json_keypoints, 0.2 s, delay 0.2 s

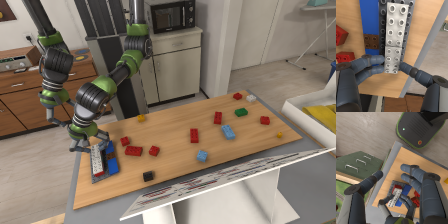R 396 -145 123, 0 0 -100, -63 78 0, 37, tips 0 -28 146, 12 26 146, -12 27 147. L 511 -45 47, 0 -2 -100, 28 -96 2, 28, tips 0 23 129, 12 -23 130, -12 -23 131. Camera 941 231 547, -76 4 -64, 13 99 -9
{"right": {"points": [396.1, -144.6, 242.9, 413.7, -167.0, 122.9, 377.7, -122.2, 123.0], "thumb": [0.0, -28.0, 145.5], "index": [11.5, 26.4, 146.4], "middle": [-11.5, 26.7, 146.6]}, "left": {"points": [510.5, -42.7, 167.3, 517.7, -67.7, 47.7, 504.3, -21.4, 47.0], "thumb": [0.0, 22.7, 128.9], "index": [11.5, -22.7, 130.5], "middle": [-11.5, -22.6, 130.7]}}

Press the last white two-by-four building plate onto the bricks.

{"right": {"points": [396.1, -144.8, 242.8, 413.7, -167.2, 122.8, 377.8, -122.4, 122.9], "index": [11.5, 26.2, 146.6], "middle": [-11.5, 26.5, 146.9]}, "left": {"points": [512.7, -44.6, 172.9, 517.6, -62.0, 52.9, 507.6, -27.4, 52.8], "thumb": [0.0, 16.9, 128.6], "index": [11.5, -17.4, 130.5], "middle": [-11.5, -15.3, 130.7]}}
